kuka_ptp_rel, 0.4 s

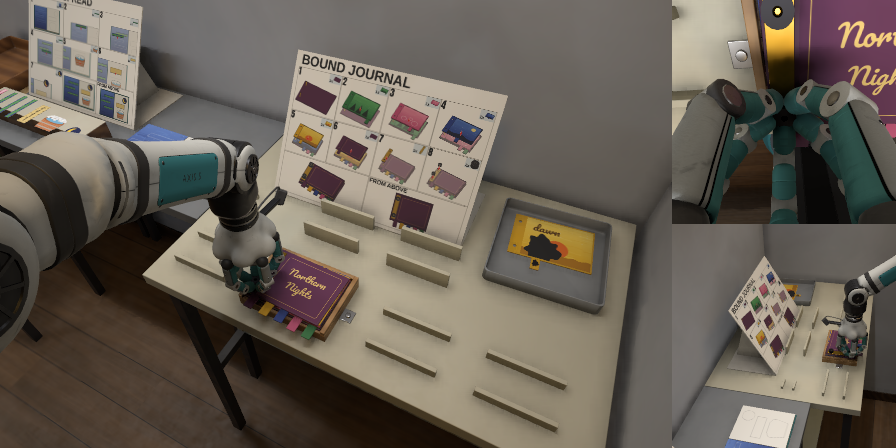R joints -38 37 88 0 55 163, 530 374 51, 0 0 -100, -57 -82 0, 13, tips 0 -15 146, 14 -5 146, 8 12 147, -8 11 146, -13 -5 146. Torso joints 579. Base. Camera 346 -121 703, 41 56 -72, 78 -62 -3

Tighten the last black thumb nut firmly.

PTP_REL {A1 -0.14, A2 -0.21, A3 0.25, A4 -0.40, A5 -0.33, A6 1.95}
GRIP(0.0)
SET_thumb({thumb_x 0.0, thumb_y -1.2, thumb_z 1.6})
SET_index({index_x 1.6, index_y -0.9, index_z 0.4})
SET_middle({middle_x 2.0, middle_y 1.9, middle_z 1.0})
SET_ring({ring_x -2.4, ring_y 1.8, ring_z 1.1})
SET_little({little_x -2.2, little_y 0.1, little_z 0.7})
